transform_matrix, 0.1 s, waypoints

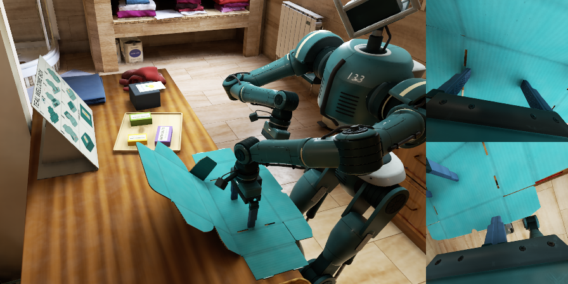R 308 -41 53, 30 16 -94, -13 -97 -20, 0. L 456 105 15, 1 0 -100, 1 -100 0, 110. Base. Camera 831 822 778, -30 -78 -55, -94 34 3
right matrix: 0.944 -0.128 0.303 0.308 -0.181 -0.971 0.156 -0.041 0.275 -0.202 -0.940 0.053; gripper: 0.000
left matrix: 1.000 0.009 0.007 0.456 0.009 -1.000 0.000 0.105 0.007 0.000 -1.000 0.015; gripper: 0.110
base: 0.000 0.000 0.000

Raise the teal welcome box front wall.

right matrix: 0.934 -0.015 0.356 0.267 -0.019 -1.000 0.007 -0.037 0.355 -0.014 -0.935 0.013
left matrix: 1.000 0.018 0.007 0.454 0.018 -1.000 0.002 0.107 0.008 -0.002 -1.000 0.007
base: 0.000 -0.001 0.000
